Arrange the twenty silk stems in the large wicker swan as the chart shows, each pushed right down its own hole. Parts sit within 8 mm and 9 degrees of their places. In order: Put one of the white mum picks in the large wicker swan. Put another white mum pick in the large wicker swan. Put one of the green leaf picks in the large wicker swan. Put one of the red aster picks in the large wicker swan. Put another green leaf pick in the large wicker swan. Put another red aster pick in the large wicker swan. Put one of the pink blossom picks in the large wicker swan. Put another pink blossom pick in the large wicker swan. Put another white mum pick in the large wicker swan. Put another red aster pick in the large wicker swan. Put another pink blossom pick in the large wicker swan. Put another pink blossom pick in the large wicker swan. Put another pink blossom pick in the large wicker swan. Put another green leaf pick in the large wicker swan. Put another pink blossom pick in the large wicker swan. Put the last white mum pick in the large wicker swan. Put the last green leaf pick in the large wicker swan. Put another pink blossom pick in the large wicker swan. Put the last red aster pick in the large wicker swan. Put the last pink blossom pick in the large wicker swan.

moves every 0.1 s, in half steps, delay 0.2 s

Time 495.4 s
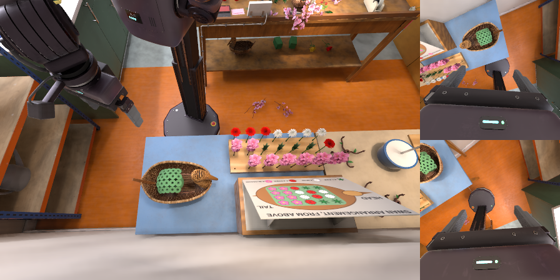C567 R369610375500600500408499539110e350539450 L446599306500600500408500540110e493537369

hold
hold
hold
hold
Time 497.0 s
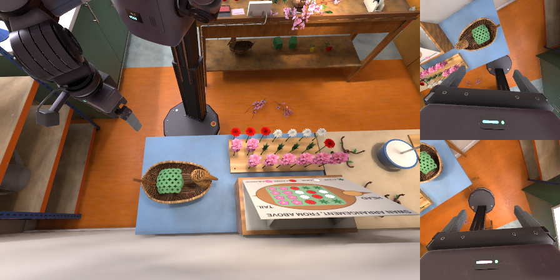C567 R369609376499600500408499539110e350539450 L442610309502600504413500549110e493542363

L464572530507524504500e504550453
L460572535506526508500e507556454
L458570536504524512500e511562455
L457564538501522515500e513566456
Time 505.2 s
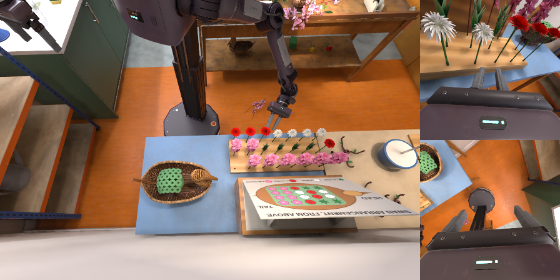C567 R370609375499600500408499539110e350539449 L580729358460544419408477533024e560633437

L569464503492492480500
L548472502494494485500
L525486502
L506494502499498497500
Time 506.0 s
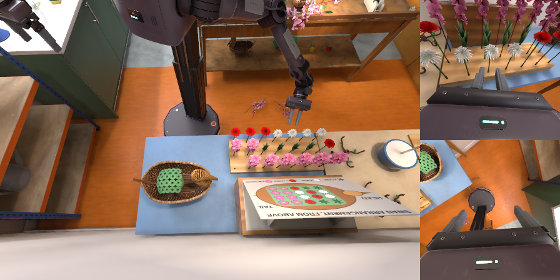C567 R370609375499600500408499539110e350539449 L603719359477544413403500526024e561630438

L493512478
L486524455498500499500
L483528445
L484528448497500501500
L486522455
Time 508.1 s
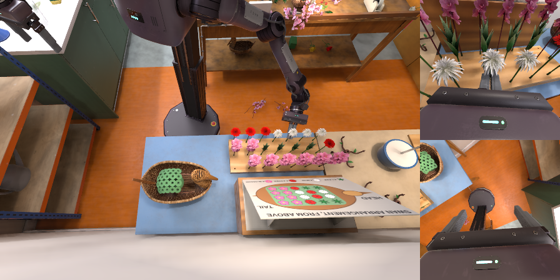C567 R370609375499600500408499539110e350539449 L599725342477543413403500525002e561637429

hold
hold
hold
hold
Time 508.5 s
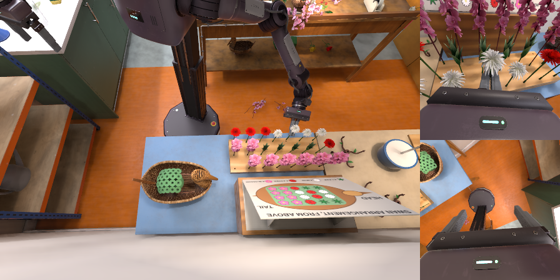C567 R370609376499600500408499539110e350539449 L598718343477543413403500526002e562631434

hold
L480494527492500504500
L459490551487500508500
L435488566483500513500
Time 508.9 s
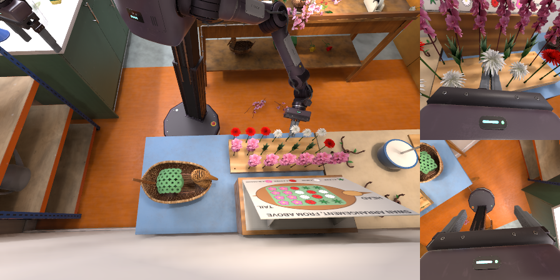C567 R370609375499600500408499539110e350539449 L598718342477542413403500526002e562632433

L417488569480500516500
L405490560478502520500e457510557
L399490548478504520500e459512545
L395492534481504519500
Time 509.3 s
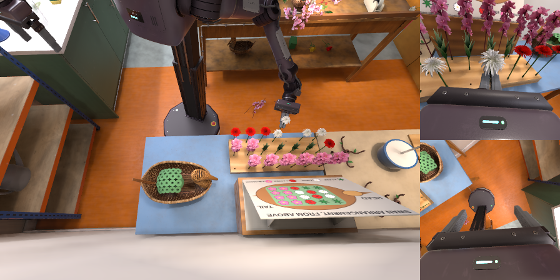C567 R370609376499600500408499539110e350539449 L585716355474530408403494526002e555633447

L390492524483504519500
L388492512485504520500
L389492504487504519500
L389490496490506518500
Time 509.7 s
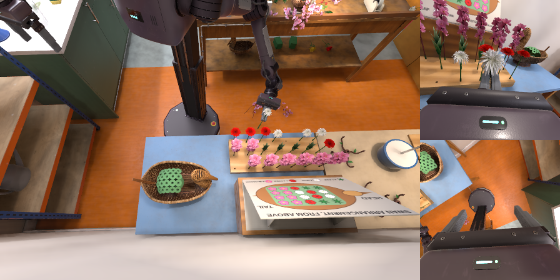C567 R370609375499600500408499539110e350539449 L563714363469512406406484529002e545635456

L390490488492506516500
L391488479495506515500
L392488476497506516500
L396486470501506515500
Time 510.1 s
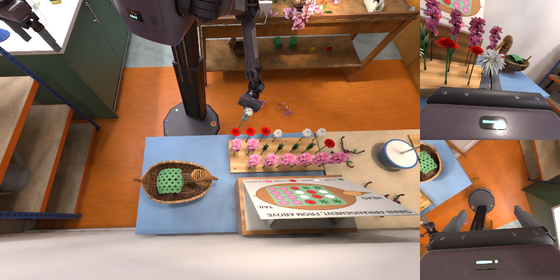C567 R370609376499600500408499539110e350539449 L538713361465500406410474534002e538638460

L398482465504506514500
L400478459507506511500
L403478456509506510500e501512490
L407476451513508511500
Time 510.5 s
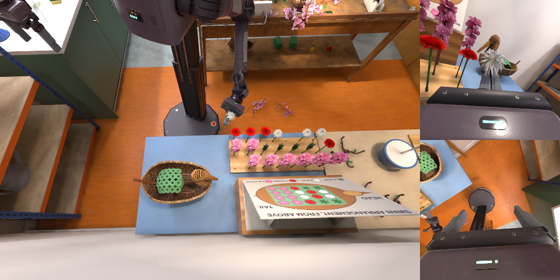C567 R370609375499600500408499539110e350539449 L515710354461496408415464538002e535641461

L411474446516508510500
L415474441519506507500
L418472438524504504500
L424472433528504503500
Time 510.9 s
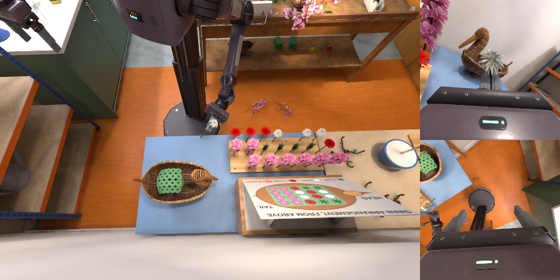C567 R370609375499600500408499539110e350539449 L494705343457501410420454538002e535644458

L429472429532504500500
L441474427535502497500
L453476427537500496500
L467480431539496492500
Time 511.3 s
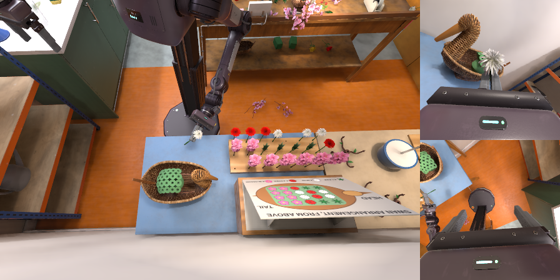C567 R370609376499600500408499539110e350539449 L476699327454518413422445530002e533652451

L478484435537492490500
L487488440534486488500
L494490443530482487500
L501494448529478484500
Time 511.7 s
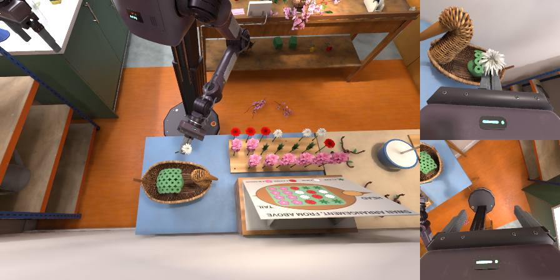C567 R370609375499600500408499539110e350539449 L468694312458544420419443511002e531662436

L506494451525476483500e468528415
L507496456520474484500e483514409
L510496459517470482500
L510494465513468481500
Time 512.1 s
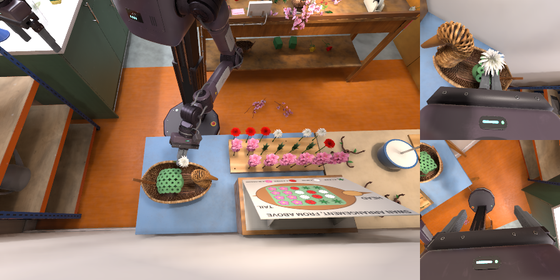C567 R370609375499600500408499539110e350539449 L467693299476563427413452487002e524670418

L510492470508468482500
L509490474504468482500
L509488480501470484500
L506490487500476487500
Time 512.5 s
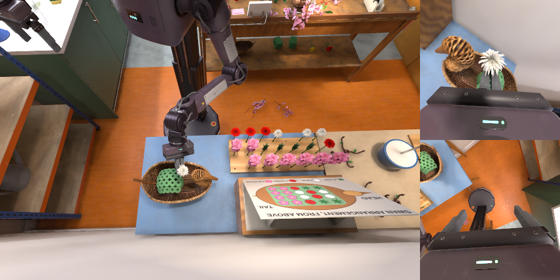C567 R370609375499600500408499539110e350539450 L469692290502572431414466462002e528666394

L504492493498484493500
L503494499499492497500
hold
hold
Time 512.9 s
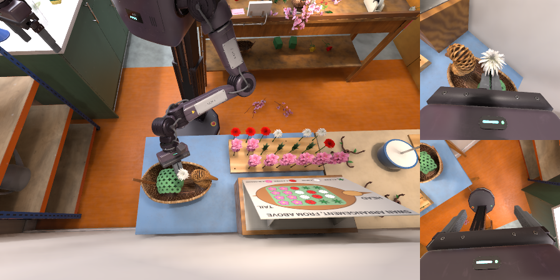C567 R370609375499600500408499539110e350539450 L471690286521571433420474447002e531656374

hold
L503512486500502500500
L509526474
L509530474
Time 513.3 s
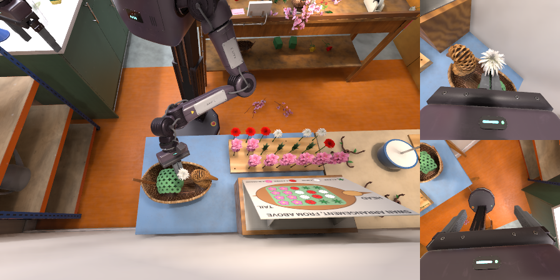C567 R370609376499600500408499539110e350539450 L471690286522571433420474446002e531655373

L507524481
L501520490
L498518499
L490524505
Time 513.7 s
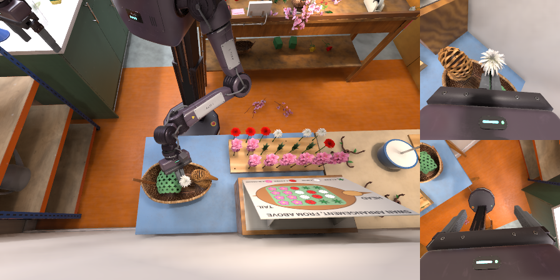C567 R370609375499600500408499539110e350539450 L472696281522571433420474446002e527659376

L487530508
L484532509
L485528507
L489516507
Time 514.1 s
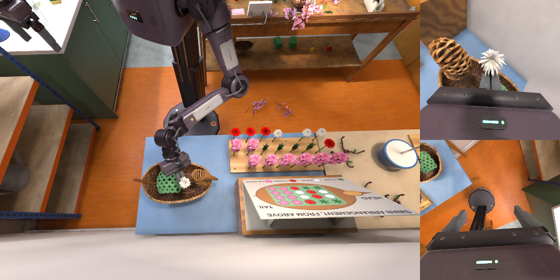C567 R370609376499600500408499539110e350539450 L471702281522571433420474446002e525660376

hold
hold
hold
L499500504500500500514
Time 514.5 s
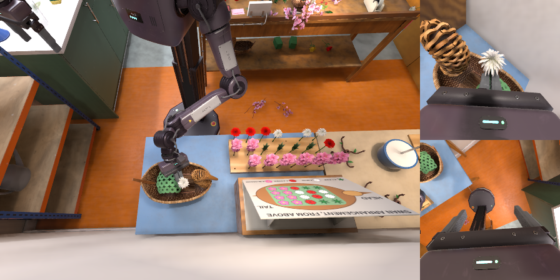C567 R370609375499600500408499539110e350539450 L469706281522571433420474446002e524661376

L499500504500500500513
hold
hold
hold
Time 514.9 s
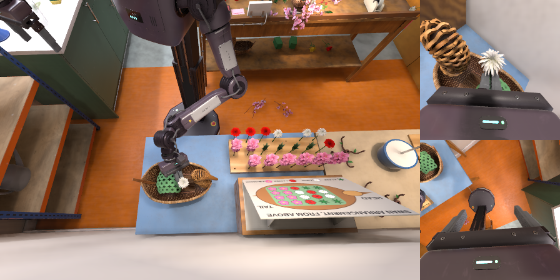C567 R370609376499600500408499539110e350539450 L469706281522571433420474446008e524661376

hold
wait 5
L502498501
hold
hold
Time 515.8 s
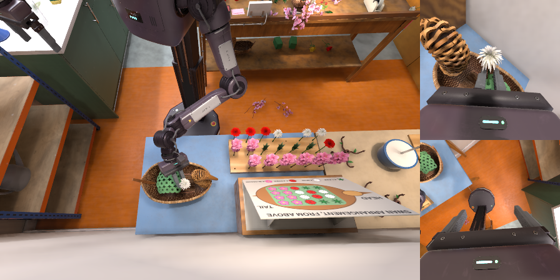C567 R370609375499600500408499539110e350539450 L469706281522571433420474446015e524661376

hold
L492476523
L488456542500502500500
L493456551498506506500
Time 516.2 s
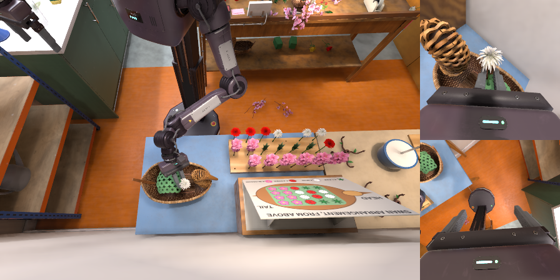C567 R370609375499600500408499539110e350539450 L469706282522571433420474446015e524661376

L501468553496510511509
L513484553493516519500e552510575
L525496551490520524500e554516618
L533506552485524525500e550508638
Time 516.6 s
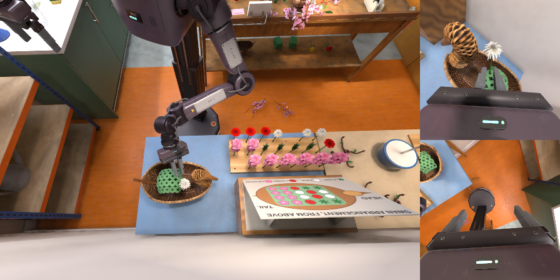C567 R369609375500600500408499539110e350539450 L467697292513571430418468452015e531658378

L537512551481524523500
L540518556479522518500
L540520562476522515500
L542522569470520509500
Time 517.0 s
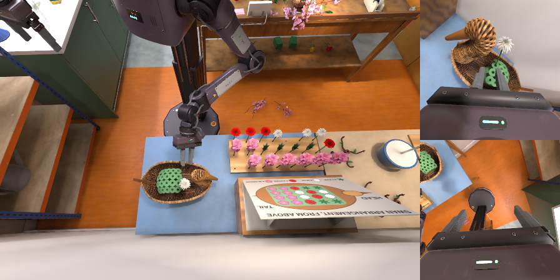C567 R370609376499600500408499539110e350539450 L475699304489562423419449471024e544659405

L546526575466514501500
L549530578464510494500e522464548
L553532580465508490500e512474538
L560536578467506486500e500486538
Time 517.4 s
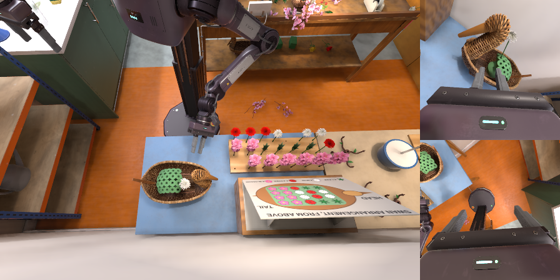C567 R370609375499600500408499539110e350539449 L485704319475543413419442494024e556646421

L563542575470504483500e491498539
L567546570473504480500e488502534
L573548565477504480500
L577546560483506481500
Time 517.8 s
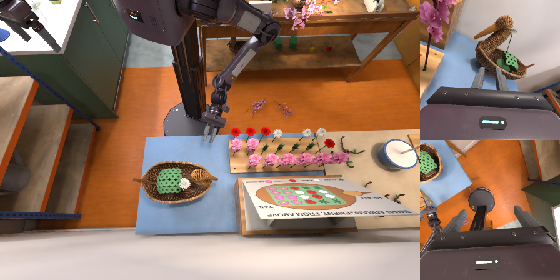C567 R370609376499600500408499539110e350539449 L498713335474525407413452511024e558641429

L582542556486506480500
L587538547490506480500
L591534542494506481500
L598528536496506480500
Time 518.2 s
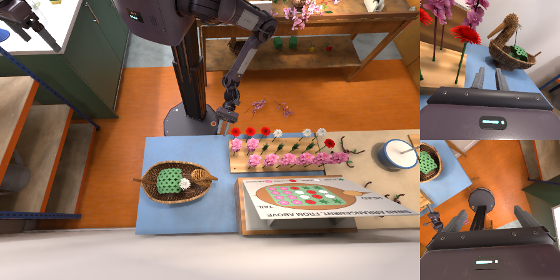C567 R370609376499600500408499539110e350539449 L515723348473517405408467521024e555642435

L602522531498506480500
L603516525500508481500
L604510519502508482500
L606502511502508482500
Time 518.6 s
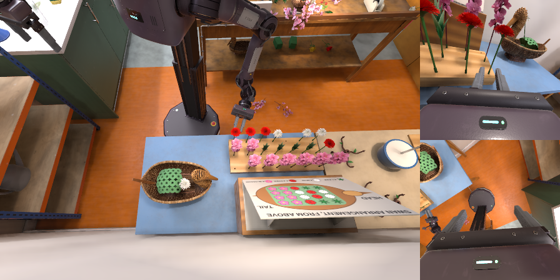C567 R370609375499600500408499539110e350539449 L537729355470519406405482527024e555641437

L606496505503508484500
L605490496503508486500
L604484492503508486500
L598478487502506488500
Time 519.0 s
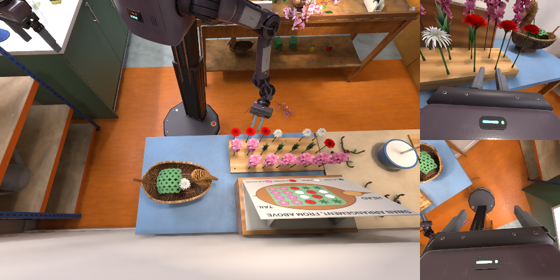C567 R370609375499600500408499539110e350539449 L560729357466525409406493533024e557639434

L586474483501506492500e503512467
L567476485500506494500e500514468
L544482488e499510478
L523488495e499504489
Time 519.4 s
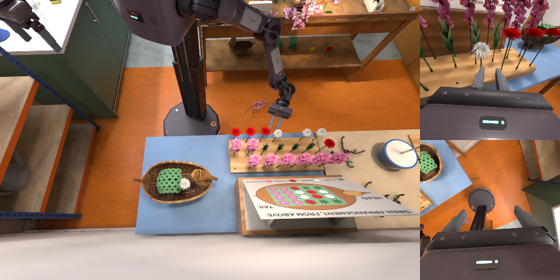C567 R370609375499600500408499539110e350539449 L581725353464529411408500538024e558641429

L506494500
hold
hold
hold
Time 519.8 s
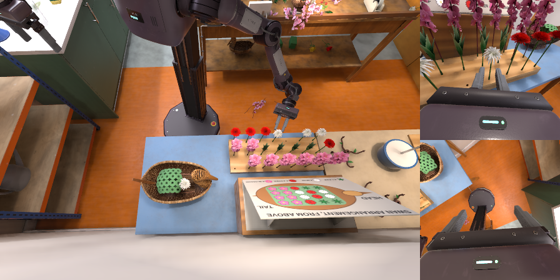C567 R370609375499600500408499539110e350539449 L586723352463529412408501539024e558642426

hold
L497500501
hold
L497498503
hold
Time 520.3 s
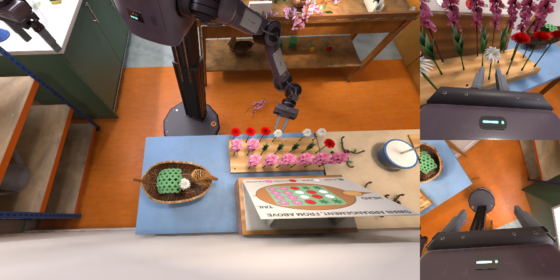C567 R370609375499600500408499539110e350539449 L585723352463529412408501539024e558642426

hold
hold
L488508481501502498500
L478516461
L478514454
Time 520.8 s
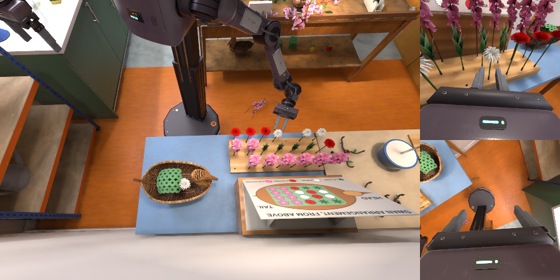C567 R370609375499600500408499539110e350539449 L585723352463529412408501539024e558642426

L481512462
L488506479
hold
hold
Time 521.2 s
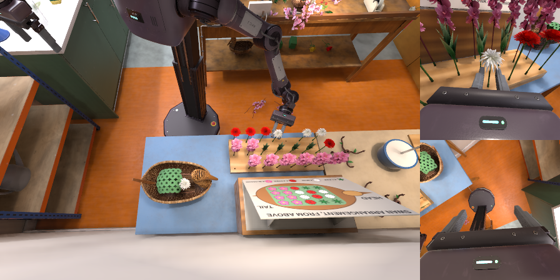C567 R370609375499600500408499539110e351539449 L581727342462530412408501540024e558643421

L501498504500500500476
hold
L497498501
hold
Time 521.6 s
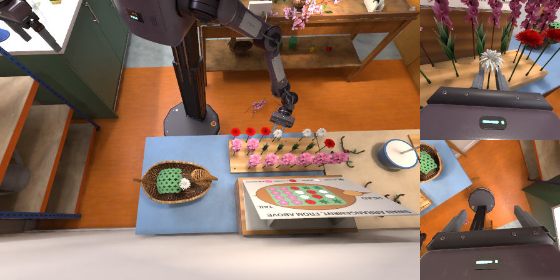C567 R370609376499600500408499539110e350539449 L581727342463530412408501540024e558643421

hold
hold
hold
hold
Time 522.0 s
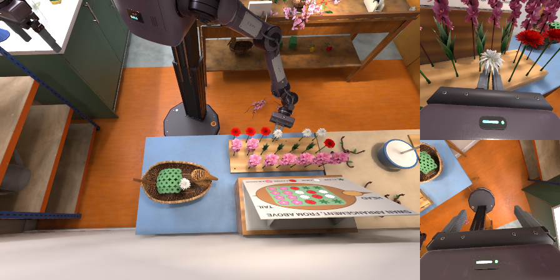C567 R370609375499600500408499539110e350539449 L580727342463530412408501539003e558643421

L499496504
L499482504
L499466504
L499452504
L499446504500500500500
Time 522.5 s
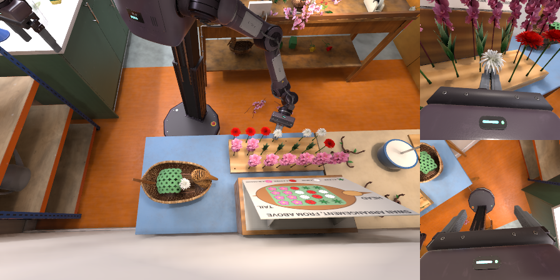C567 R370609375499600500408499539110e350539449 L580726342463530412408501539002e559642421

L499462504
hold
hold
hold
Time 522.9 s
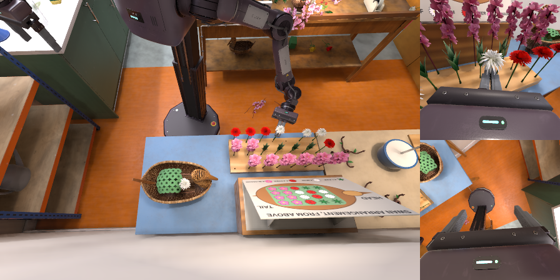C567 R370609376499600500408499539110e350539449 L580717342463531412408501539002e565631423

L485494526496496507500
L465490553488492515500
L442492569485490525500
L426494568483492530500
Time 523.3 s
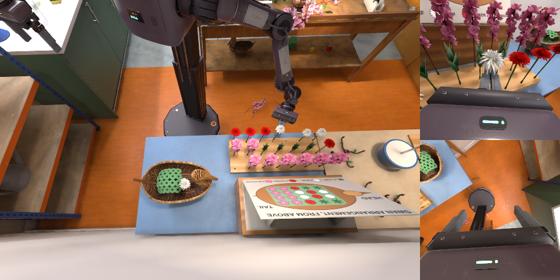C567 R370609375499600500408499539110e350539449 L579716343463528412408500539002e565631425

L411498556485492531500
L402504538488492530500
L395506521491494526500e467526527
L393504510492496523500e474522514
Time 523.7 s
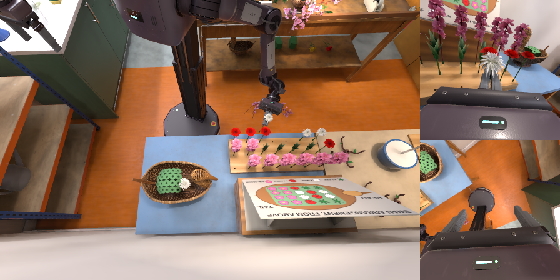C567 R370609376499600500408499539110e350539449 L564715357466511407407484532002e557637438

L392498499494496517500
L393494493497498514500
L393488484499500508500
L395486479499500504500
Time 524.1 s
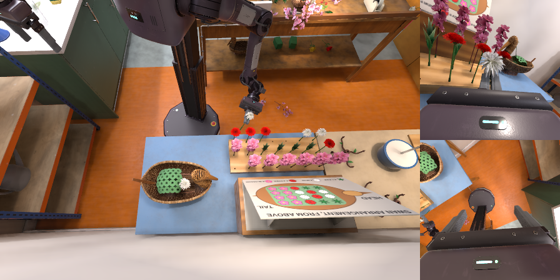C567 R370609375499600500408499539110e350539449 L541716359469500405409470529002e551641443

L398480471
L402476464497500501500
L407472457
L412468449498500499500e504516465
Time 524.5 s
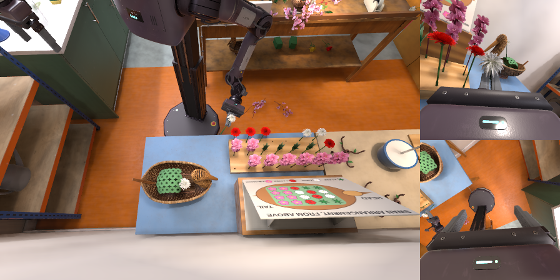C567 R370609375499600500408499539110e350539449 L518713354470497405410467529002e552642441

L419466440e503520461
L426466432e498522463
L432466426502500501500e494524462
L438466422e491526459
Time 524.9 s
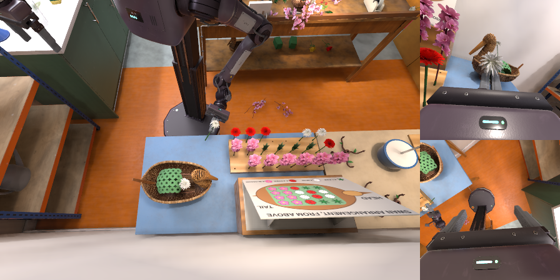C567 R370609375499600500408499539110e350539449 L498707342471496404410467529002e552646434

L444468417504498501500e488528456
L450468413506498500500
L455470415506500500500
L462474421506500500500
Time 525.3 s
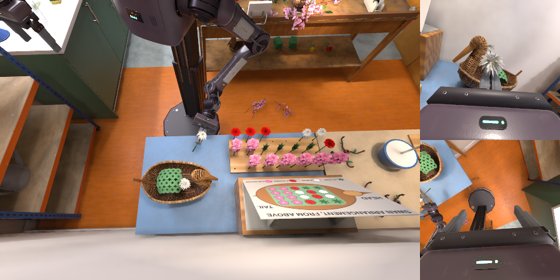C567 R370609375499600500408499539110e350539449 L484700324472497404410466528002e549652426

L471480437505500498500
L481486457504500499500
L492492480
L499496496
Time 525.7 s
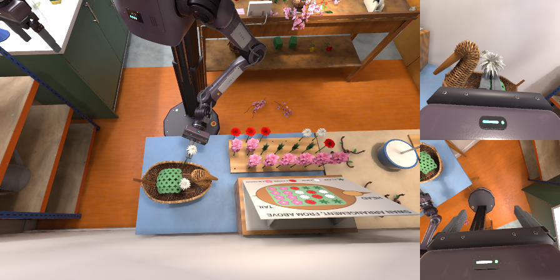C567 R370609375499600500408499539110e350539449 L475694307472502404410466526002e545657416

L501498503
hold
hold
hold
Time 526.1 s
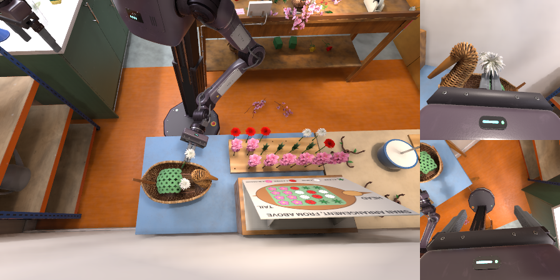C567 R370609376499600500408499539110e350539449 L474693304472503404410465525002e545658415

L496496482
L490494461501500498500
L489496458
L490502469
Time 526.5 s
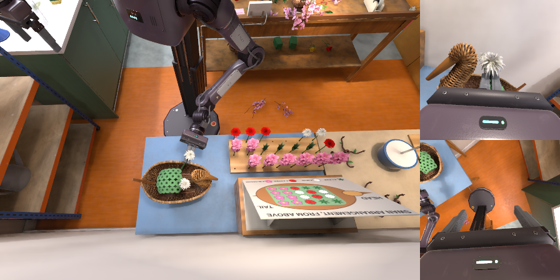C567 R370609376499600500408499539110e350539449 L474693301472502404410465525002e544659414

L490508480
L491512490
L489522496
L486530497
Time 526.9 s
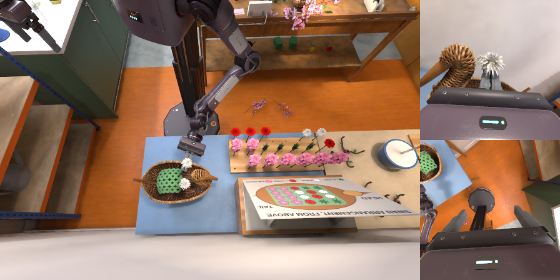C567 R370609375499600500408499539110e350539449 L471694294472503404410466525002e541661409

L481544493
L476556490
L477558488
hold
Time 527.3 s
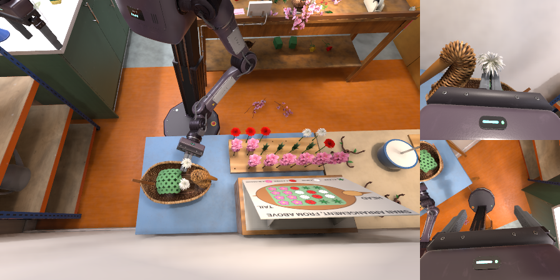C567 R371609378499600499408499539110e350539449 L471695294473498404410465526002e536664408

L499506489505500498500 B500500500
hold
R501498496 L504504495504500495500
hold
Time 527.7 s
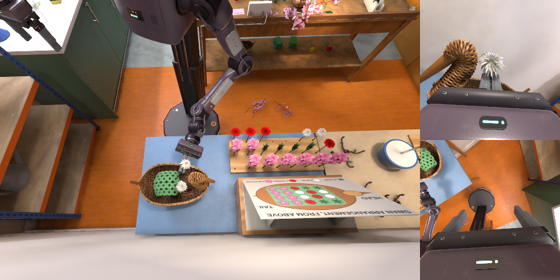C567 R369610376500600500408500539110e351539449 L469696293473496404411463526002e534666408

hold
L503502499
hold
L504500499
